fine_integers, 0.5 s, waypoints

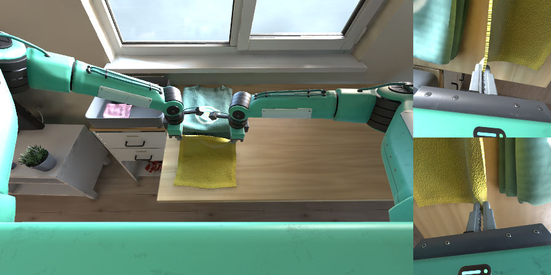R 553 -113 844, 5 0 -100, 100 1 5, 5. L 558 114 862, 5 1 -100, -100 -1 -5, 3. Base. Head 0 54. Camera 129 0 1458, 58 0 -81, 0 -100 0
55347,-11257,84432,21838,22085,508,507,55830,11385,86157,-21983,21868,-498,281,0,0,0,-4,9481

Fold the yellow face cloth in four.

51353,-11154,84096,21016,21261,2259,688,50717,11477,86031,-21182,20897,-2225,268,-16,1,3,-9,9480
